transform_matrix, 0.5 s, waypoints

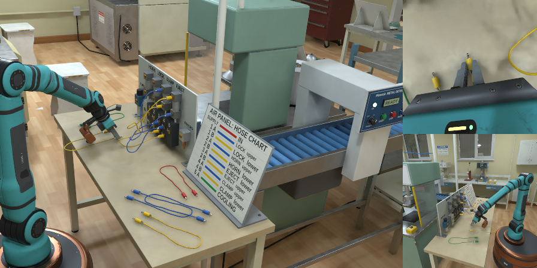R 626 145 19, 47 -14 -87, -29 -96 0, 12. Camera -533 -1411 984, 68 59 -44, 68 -73 5
matrix: 0.837 -0.288 0.465 0.626 -0.252 -0.958 -0.140 0.145 0.486 0.000 -0.874 0.019; gripper: 0.012

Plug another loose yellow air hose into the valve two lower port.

matrix: 0.830 -0.294 0.474 0.687 -0.280 -0.955 -0.104 0.101 0.483 -0.047 -0.874 0.094; gripper: 0.000
